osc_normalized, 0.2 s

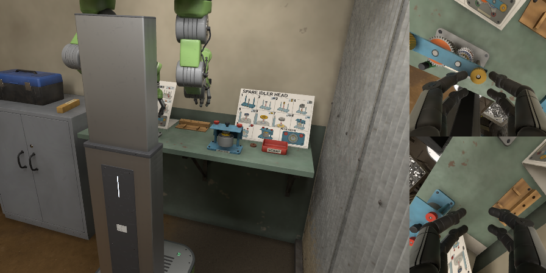R 494 -122 203, 0 0 -100, 72 69 0, 39, tips 18 -28 146, 18 28 146, -18 27 146, -18 -27 146. L 386 116 139, 0 0 -100, 43 -90 0, 37, tips 19 27 146, 18 -26 146, -18 -26 146, -18 26 146. Base. Camera -987 -561 626, 89 25 -37, 28 -96 4

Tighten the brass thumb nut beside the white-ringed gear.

[0.000, 0.000, 0.000, 0.000, 0.000, 0.000, 0.38, 0.000, 0.000, 0.000, 0.000, 0.000, 0.000, 0.000, 0.000, 0.000, 0.000, 0.000, 0.000, 0.029, -0.028, -0.002, 0.000, 0.001, 0.572, 0.41, 0.000, 0.000, 0.000, 0.000, 0.000, 0.000, 0.000, 0.000, 0.000, 0.000, 0.000, 0.000, 0.000, 0.000, 0.000]
